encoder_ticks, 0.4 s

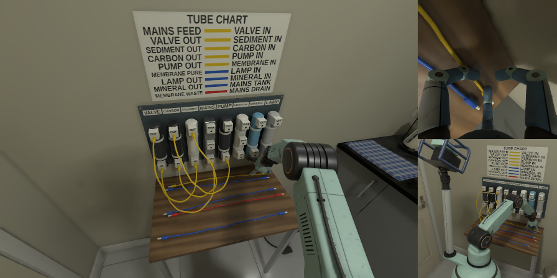R joints 17 56 71 20 21 27, 682 -195 818, 44 -4 -90, 43 -87 25, 29, tips 0 -23 133, 19 12 132, -19 12 133. Torso joints 281. Base. Head -8 36. Camera 59 198 1547, 80 -11 -59, -14 -99 0
2242,2688,2857,2279,2287,2355,29,0,-23,133,19,12,132,-19,12,133,281,0,0,2048,1956,2457

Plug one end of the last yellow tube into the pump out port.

2235,2699,2801,2072,2407,2579,29,0,-22,133,19,11,133,-19,12,133,281,0,0,2048,1957,2458
